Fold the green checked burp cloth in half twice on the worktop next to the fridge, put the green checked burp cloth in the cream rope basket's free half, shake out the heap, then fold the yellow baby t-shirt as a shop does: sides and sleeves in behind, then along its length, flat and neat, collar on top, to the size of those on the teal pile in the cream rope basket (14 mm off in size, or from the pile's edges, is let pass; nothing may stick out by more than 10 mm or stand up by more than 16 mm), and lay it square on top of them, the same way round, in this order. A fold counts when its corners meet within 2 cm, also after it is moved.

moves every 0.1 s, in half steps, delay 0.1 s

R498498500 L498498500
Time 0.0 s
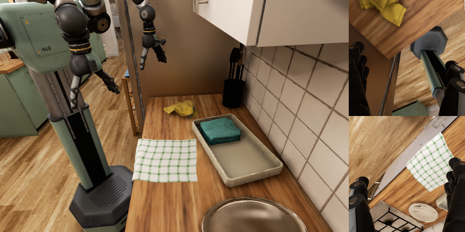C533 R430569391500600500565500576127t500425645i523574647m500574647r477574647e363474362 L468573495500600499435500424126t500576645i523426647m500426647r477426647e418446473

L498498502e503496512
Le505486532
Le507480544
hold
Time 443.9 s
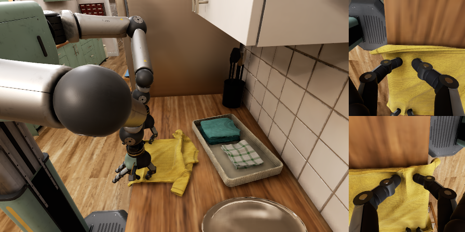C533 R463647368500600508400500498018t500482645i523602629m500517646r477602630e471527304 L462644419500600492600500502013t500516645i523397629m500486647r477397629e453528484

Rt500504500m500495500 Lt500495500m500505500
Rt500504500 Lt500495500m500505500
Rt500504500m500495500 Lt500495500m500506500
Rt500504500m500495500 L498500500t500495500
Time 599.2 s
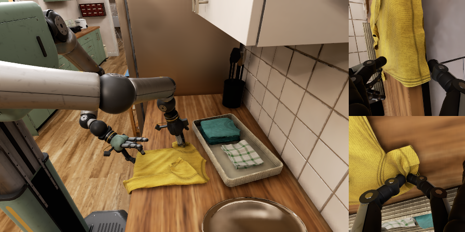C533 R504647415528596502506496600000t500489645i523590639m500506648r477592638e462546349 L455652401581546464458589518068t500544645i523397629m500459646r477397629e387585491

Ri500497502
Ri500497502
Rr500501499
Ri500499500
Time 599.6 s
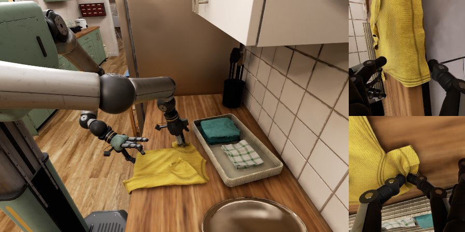C533 R504647415528596502506496600000t500489645i523585642m500506648r477587641e462546349 L455652401581546464458589518068t500544645i523397629m500459646r477397629e387585491

hold
Ri500500499
Ri500498501
Ri500496502
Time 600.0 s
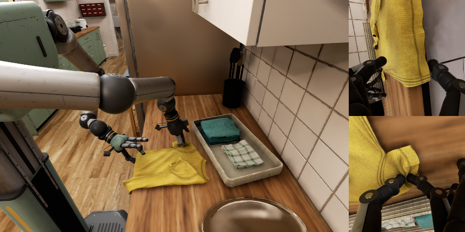C533 R504647415528596502506496600000t500489645i523583643m500506648r477584643e462546349 L455652401581546464458589518068t500544645i523397629m500459646r477397629e387585491

Ri500495502
Ri500497501
Ri500497501
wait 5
Lm500501500
L496498498t500497500m500502500
L494496501502500498500i500501501m500505500r500502501
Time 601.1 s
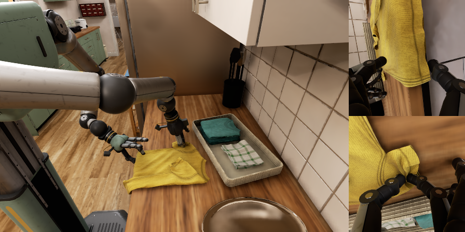C533 R504647415528596502506496600000t500489645i523578645m500506648r477584643e462546349 L455652401581546464458589518068t500544645i523397629m500459646r477397629e387585491

L492494501t500493499i500506505m500510499r500506505
L494494499m500508499r500506505
L494494499t500493499i500506505m500509499r500506505
L494494501t500494500i500506505m500506500r500506505
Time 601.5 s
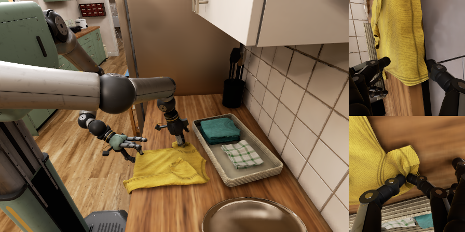C533 R504647415528596502506496600000t500489645i523578645m500506647r477584643e462546349 L454651401582545464459589518055t500539645i523401632m500466646r477402632e387585492

L492492501t500498500i500495495m500499501r500494495
L490492499t500499501i500494495m500501501r500493494
L490492499t500495500i500497497m500507499r500497497
L490494499t500497500i500496497m500501500r500497497
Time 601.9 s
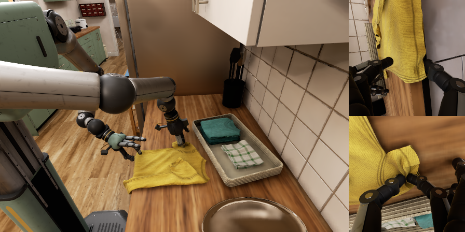C533 R504647415528596502506496600000t500489645i523578645m500506647r477584643e462546349 L452650401582545464459589519048t500535645i523401632m500469646r477401632e386584492

L490494499t500499500m500501500
L490492499t500495499i500501501m500505499r500500501
L490492499t500497500i500500499m500500501r500498499
L490492499t500499500i500500499m500501500r500499500
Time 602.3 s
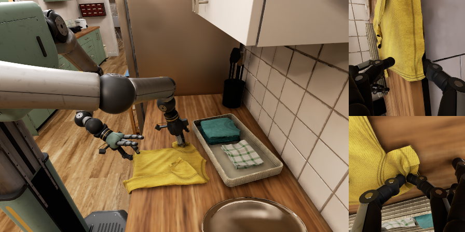C533 R504647415528596502506496600000t500489645i523578645m500506647r477584643e462546349 L450649402582545464459589519043t500533645i523397629m500472646r477399630e385584493

L490494499t500496499i500501501m500505499r500502502
L492496499t500498500i500498499m500502500r500500499
L492496497t500496501m500502501
L492496499t500497501m500502501r500499499
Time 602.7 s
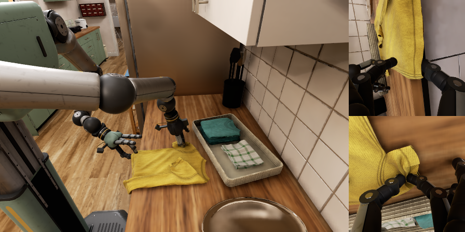C533 R504647415528596502506496600000t500489645i523578645m500506647r477584643e462546349 L448648402582545464459589518034t500529644i523398630m500477645r477399630e384584493

L492496499t500496501
L492498499t500495500
Lt500496499i500501501m500505499r500498498
Lt500499500i500501500m500501500r500498498
